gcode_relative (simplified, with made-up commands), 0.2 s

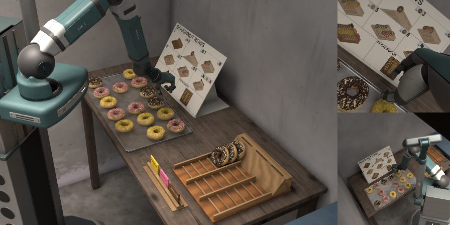R 336 495 881, -3 19 -98, 65 75 13, 20, tips 15 23 124, 15 71 126, 6 43 74. Base. Camera 836 -1047 1903, -25 78 -57, 95 31 1

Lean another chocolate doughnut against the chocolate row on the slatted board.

G91 G1 X-31.3 Y33.0 Z-1.2 A-3.8 B-0.6 C7.2 S19.8
